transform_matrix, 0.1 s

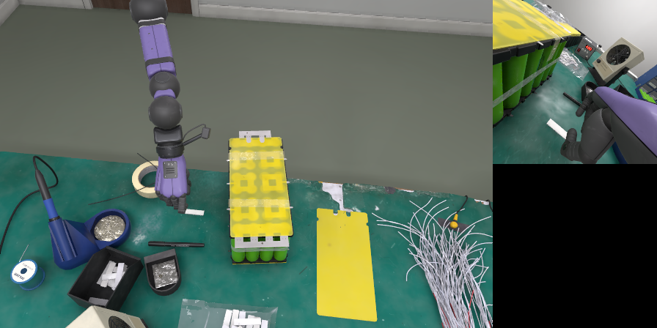R 540 204 53, -2 10 -99, 100 10 -1, 10, tips 18 27 104, 18 68 105, 6 37 87, -9 32 78, -18 32 70. Base. Camera 1039 407 883, -61 -6 -79, -11 99 1
matrix: -0.097 0.995 -0.018 0.540 0.990 0.098 0.103 0.204 0.104 -0.008 -0.995 0.053; gripper: 0.010; thumb: 0.018 0.027 0.104; index: 0.018 0.068 0.105; middle: 0.006 0.037 0.087; ring: -0.009 0.032 0.078; little: -0.018 0.032 0.070
base: 0.000 0.000 0.000

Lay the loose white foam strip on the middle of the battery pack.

matrix: -0.097 0.995 -0.014 0.539 0.990 0.098 0.105 0.206 0.105 -0.003 -0.994 0.025; index: 0.017 0.069 0.105; little: -0.017 0.032 0.070
